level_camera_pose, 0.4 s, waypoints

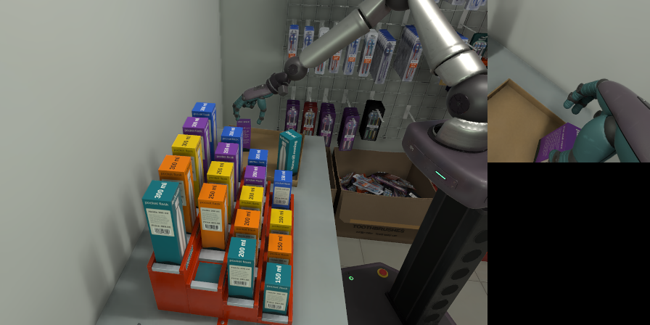R 22 553 1030, -17 99 4, -98 -17 13, 60, tips 15 9 124, 24 84 125, 6 85 125, -10 40 66, -21 40 59. Base. Camera 721, 1 59 81, 100 -1 0
R506638508483599504402483513060t500500500i500500500m500500500r500500500l500500500 B500500500

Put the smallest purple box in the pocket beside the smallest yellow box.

R501644523479598500402479499060m500501500
